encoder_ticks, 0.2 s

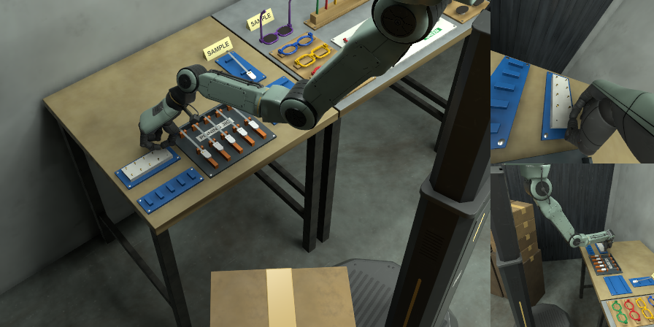R joints -6 25 62 26 -60 -48, 696 161 13, 0 0 -100, 69 72 0, 0, tips 22 47 129, 25 63 130, 8 52 89, -13 48 79. Torso joints 741. Base. Camera -288 944 1324, 43 -50 -75, -80 -60 -5
1977,2337,2752,2346,1366,1507,0,22,47,129,25,63,130,8,52,89,-13,48,79,741,0,0,2048

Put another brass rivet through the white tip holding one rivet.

1977,2337,2753,2345,1365,1508,0,23,50,127,26,60,129,8,52,85,-13,48,75,741,0,0,2048
